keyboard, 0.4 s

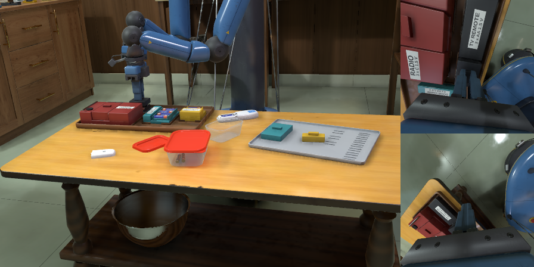R -297 400 1730, -12 98 -17, 71 21 67, 0. L -259 439 1576, -1 100 1, 29 0 96, 11. Base. Camera 505, -2 36 93, 100 6 0

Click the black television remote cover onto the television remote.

L> f9 w1 x11
